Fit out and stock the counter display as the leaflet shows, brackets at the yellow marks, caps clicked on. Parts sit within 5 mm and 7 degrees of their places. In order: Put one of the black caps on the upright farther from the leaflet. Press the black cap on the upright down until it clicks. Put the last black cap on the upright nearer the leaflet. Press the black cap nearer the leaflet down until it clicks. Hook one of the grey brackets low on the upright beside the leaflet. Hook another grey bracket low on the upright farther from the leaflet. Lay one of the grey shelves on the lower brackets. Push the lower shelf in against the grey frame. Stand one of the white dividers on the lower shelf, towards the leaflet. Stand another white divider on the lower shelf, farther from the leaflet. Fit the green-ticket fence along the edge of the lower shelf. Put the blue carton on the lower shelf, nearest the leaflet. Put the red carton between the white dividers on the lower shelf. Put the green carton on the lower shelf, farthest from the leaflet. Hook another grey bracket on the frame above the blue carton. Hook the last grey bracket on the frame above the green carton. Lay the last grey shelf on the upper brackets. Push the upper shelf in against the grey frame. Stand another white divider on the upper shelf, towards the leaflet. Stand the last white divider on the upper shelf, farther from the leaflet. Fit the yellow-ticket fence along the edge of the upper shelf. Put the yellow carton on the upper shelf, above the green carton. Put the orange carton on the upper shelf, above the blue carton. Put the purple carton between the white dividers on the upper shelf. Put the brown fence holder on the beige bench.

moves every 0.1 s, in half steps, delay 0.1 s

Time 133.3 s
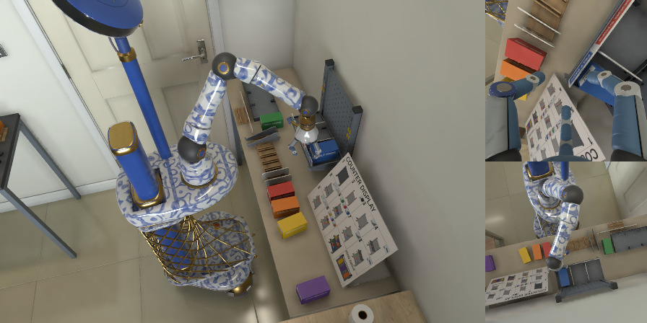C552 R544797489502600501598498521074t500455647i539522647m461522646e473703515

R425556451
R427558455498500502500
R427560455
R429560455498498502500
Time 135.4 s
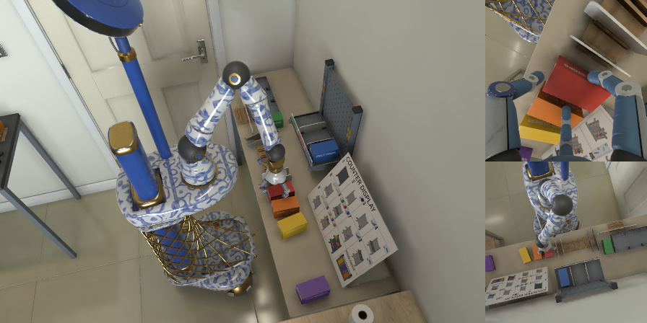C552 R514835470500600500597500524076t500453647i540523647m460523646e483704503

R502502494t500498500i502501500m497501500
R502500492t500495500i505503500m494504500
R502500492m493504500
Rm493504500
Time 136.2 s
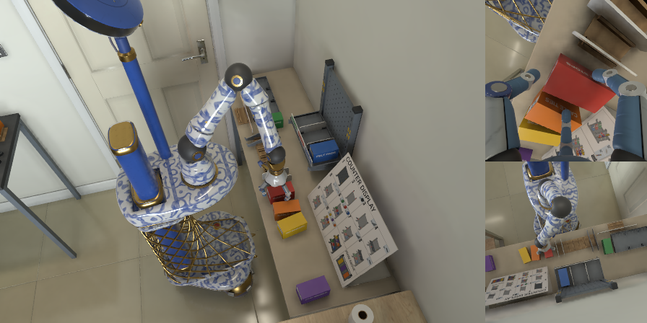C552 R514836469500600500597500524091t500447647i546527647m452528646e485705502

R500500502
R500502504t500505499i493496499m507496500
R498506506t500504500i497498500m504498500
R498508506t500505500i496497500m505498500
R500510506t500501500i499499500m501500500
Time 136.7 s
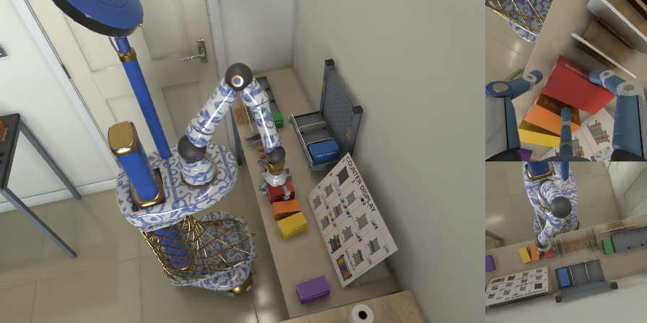C552 R514837470500600500597500524081t500452647i541524646m457525646e485705502

R500510506t500504500i494496500m506497500e508508508
Rt500502500i498499500m502499500
Rt500503500i496498500m504498500
R500500500t500501500i501501500m500499500
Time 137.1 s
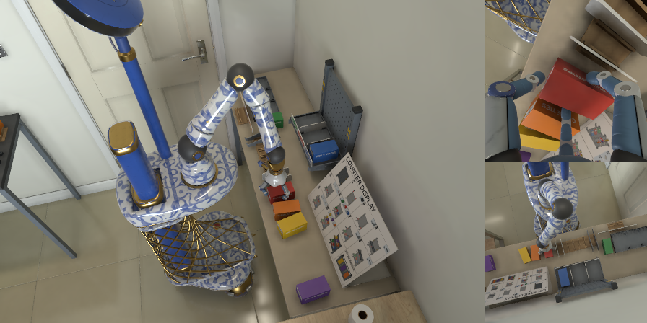C552 R514839471500600500597500524072t500456647i537521646m461523647e486706503

Rt500505500i496498500m504497500
R500500500t500505500i496498500m504497500
Rt500505500m504498500
Rt500505500i496498500m504498500
Rt500501500i499500500m501500500
Rt500504499i494496499m507496499
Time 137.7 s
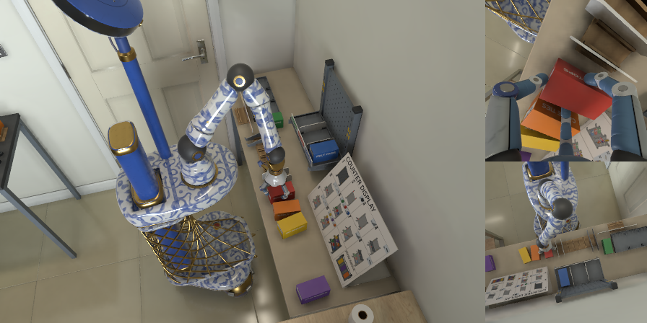C552 R514839471500600500597500524064t500461647i535520647m465520647e486706503

Rt500508498i488493497m512493497
Rt500511497i485491496m515491496
Ri485493496m514492496
Rm514493496
hold
Rm514494496
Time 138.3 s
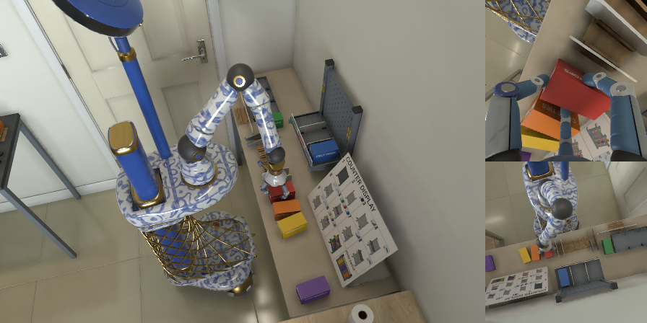C552 R514839471500600500597500524059t500463646i533518646m466518646e486706503

R500490500
R500470500
R500446500
R500424500
R502408508
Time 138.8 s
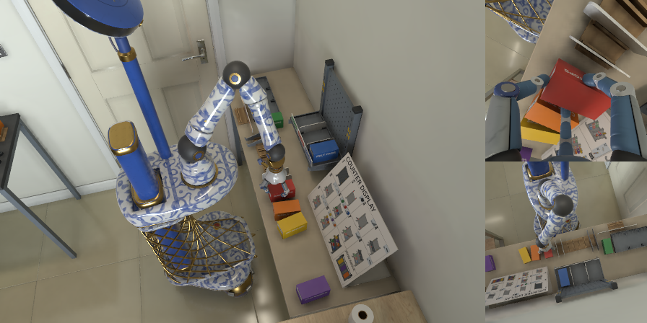C552 R514833471500600500597500524059t500463646i533518646m466519646e482703504

R506400524500502500500e412460516
R513404550e414468522
R519418574
R524430588500502500500
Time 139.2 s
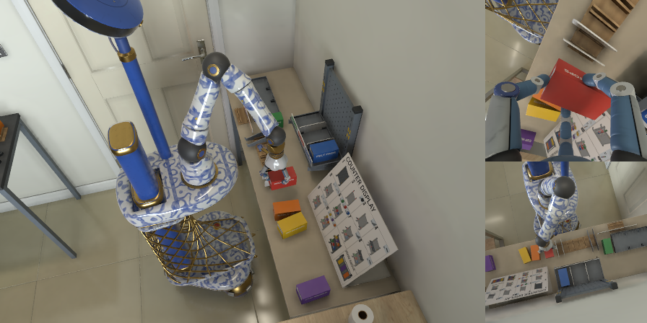C552 R515814476500600501597500523059t500463646i533518646m466519646e465695506

R524434592
R524434594
R524434594e466502525
R526434594
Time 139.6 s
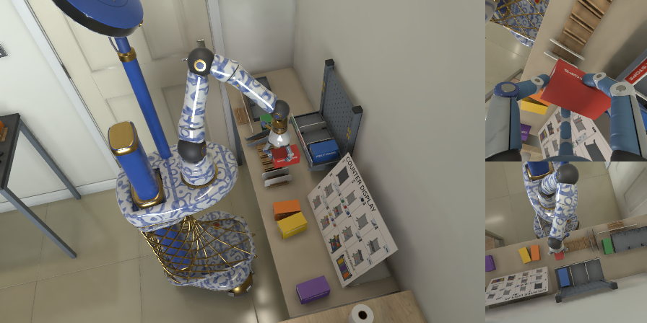C552 R520799494500600500597500522059t500463646i533518646m466519646e453692510

R526436594500502500500
R538446587
R559462581i485494496m515495496
R581484565
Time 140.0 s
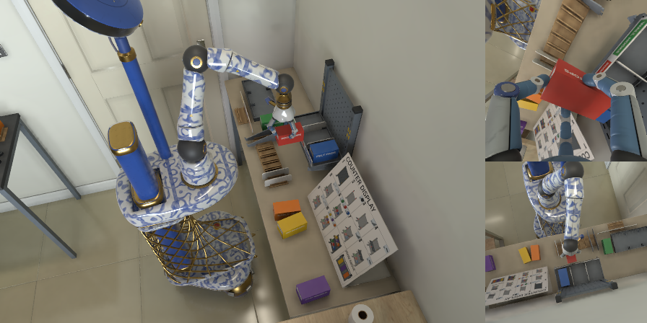C552 R526786512500600499598500521059t500463646i533518646m466519646e450694516

R597508544502502500500e581558549
R601528528e591564540
R594538520e586562526
R576538515
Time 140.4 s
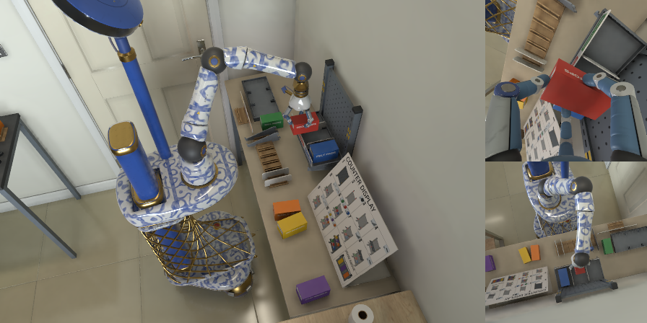C552 R544786523499600499598501520059t500464646i533519646m467519646e465706526

R552532507
R528520503
R512508500
hold
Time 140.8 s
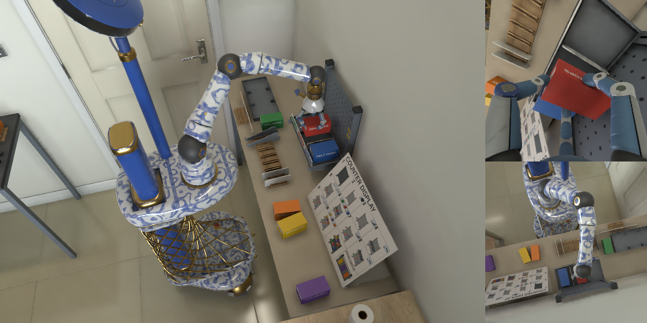C552 R556792525499600499598501520059t500464646i533519646m467519646e476714528

R500500498
hold
R498506496
R496518492502502498500t500508498i484495495
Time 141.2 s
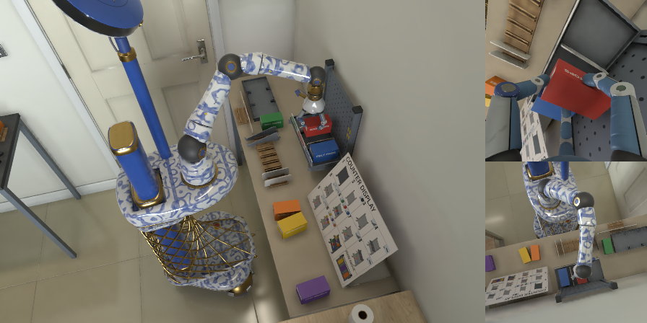C552 R556793525500600500598500520059t500464646i533519646m467519646e477714528

R496532492
R498540494
R500540498
R500534500
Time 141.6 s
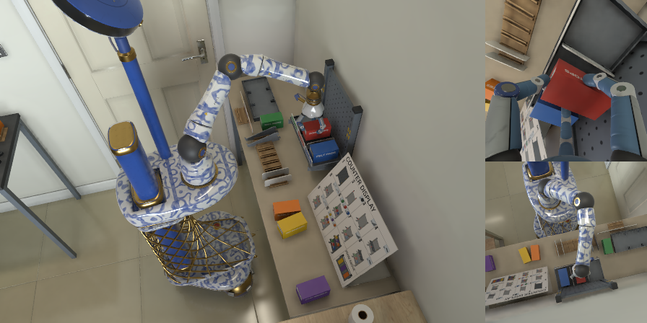C552 R556799524500600501598499519059t500464646i532519646m466519646e477715529

R498526500
R500520500
R500514500t500504499i492497498m508497498
Rt500499500i499500500m501500500
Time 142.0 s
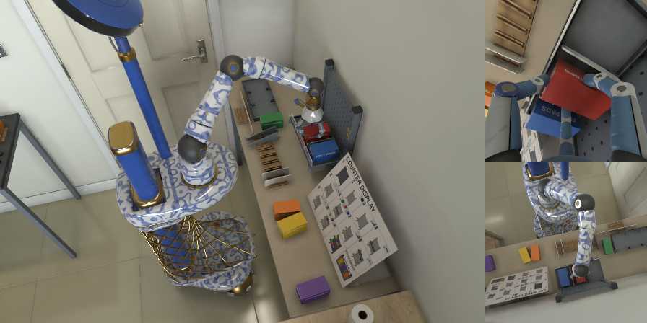C552 R556805524501600500598499519059t500464646i532519646m466519646e478717530

Ri501500500m499500500
Rt500498500i501501500m499501500
Rt500498500i501501500m499501500
Rt500497500i502502500m498501500
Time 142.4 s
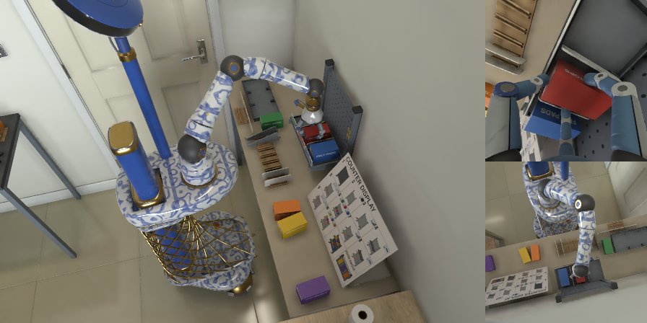C552 R556806524501600500598499519063t500462646i535520647m464520647e478717530

Rt500495500i504503500m496503500
Ri503502500m497502500
Rm499501500
Rt500498501
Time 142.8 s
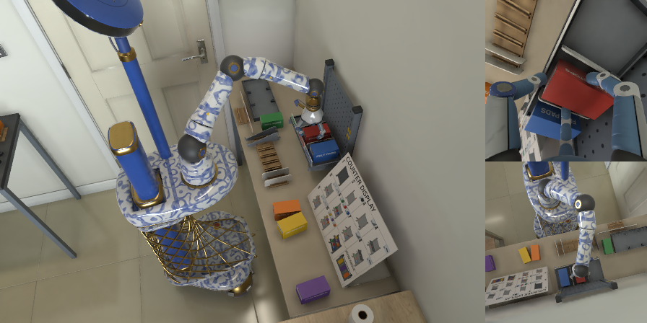C552 R556806524501600500598499520071t500457646i538522647m461522647e478717530

R500490500e496502504
R500470500
R488456504t500495500i505502500m496502500
R470448513
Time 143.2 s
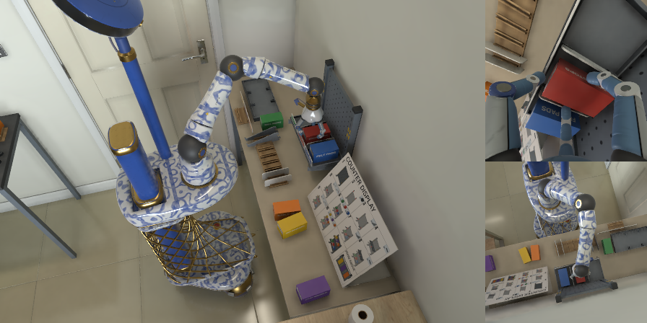C552 R556803524501600500598499520073t500455647i538522647m461522647e478717530

R442458527i504502500
R419474539498502500500t500499500
R405490550e416466514
R403502558e418474513
